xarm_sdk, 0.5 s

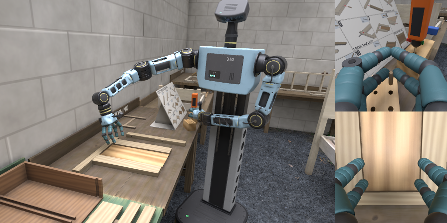R 506 -396 878, -12 32 -94, 94 33 -1, 76, tips 19 -46 131, 19 46 131, -19 46 131, -19 -46 131. L -93 -265 909, -60 -80 -11, -80 60 0, 0, tips 19 6 130, 19 -7 130, -19 -10 129, -19 10 129. Base. Camera 1227 416 1376, -79 -53 -31, -57 82 4
right.set_servo_cartesian([506.2, -396.5, 878.1, -179.6, -19.7, 109.2])
right.set_gripper_position(577)
right.move_thumb(18.9, -45.8, 130.8)
right.move_index(18.6, 46.2, 130.5)
right.move_middle(-18.6, 45.8, 130.8)
right.move_ring(-18.6, -45.7, 131.1)
left.set_servo_cartesian([-92.7, -264.8, 909.0, 179.7, -83.9, -126.5])
left.set_gripper_position(0)
left.move_thumb(18.7, 6.4, 130.2)
left.move_index(18.6, -7.1, 130.4)
left.move_middle(-18.6, -9.7, 129.0)
left.move_ring(-18.6, 9.8, 129.2)
base.move(0.0, 0.0, 0.0)

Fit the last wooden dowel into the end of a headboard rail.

right.set_servo_cartesian([505.7, -396.5, 878.4, -179.6, -19.7, 109.2])
right.set_gripper_position(576)
right.move_thumb(18.9, -45.7, 130.8)
right.move_index(18.6, 46.5, 131.2)
right.move_middle(-18.6, 46.3, 131.3)
right.move_ring(-18.6, -46.2, 131.1)
left.set_servo_cartesian([-27.5, -242.8, 920.1, 220.3, -73.4, -178.1])
left.move_thumb(18.7, 5.4, 129.8)
left.move_index(18.6, -5.1, 129.4)
left.move_middle(-18.6, -4.6, 126.6)
left.move_ring(-18.6, 4.8, 126.8)
base.move(-0.1, 0.0, 0.0)
